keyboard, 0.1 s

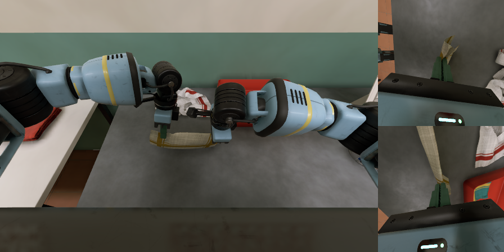R 91 427 297, 0 96 27, -2 -27 96, 1. L -91 431 300, -14 96 -23, 0 23 97, 2. Base. Head 0 52. Camera 563, 0 79 62, 100 0 0

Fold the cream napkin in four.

R> f3 s7 i1 x1 L> f3 s7 i1 x2
